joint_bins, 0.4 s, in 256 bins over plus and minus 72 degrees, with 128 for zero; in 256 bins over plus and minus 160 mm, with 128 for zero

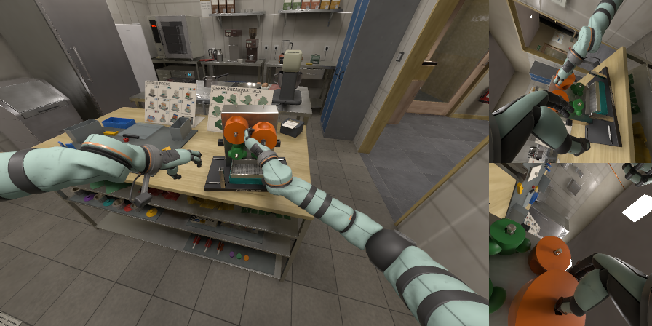R joints 59 27 -46 89 -34 -39 35, 678 -20 253, 99 -17 -2, 16 86 48, 33, tips 13 13 104, 18 58 105, 3 58 105. L joints 81 85 -65 131 70 -51 41, 501 177 240, 46 5 -89, -59 76 -26, 50, tips 13 -8 104, 18 -70 106, 4 -70 105. Torso joints 233. Base. Camera 157 4 548, 78 3 -63, 3 -100 0

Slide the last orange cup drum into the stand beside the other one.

130 126 129 122 125 132 130 56 128 128 128 128 128 128 128 128 128 128 128 128 128 128 128 128 157 128 128 128 128 128 128 128 128 128 128 128 128 128
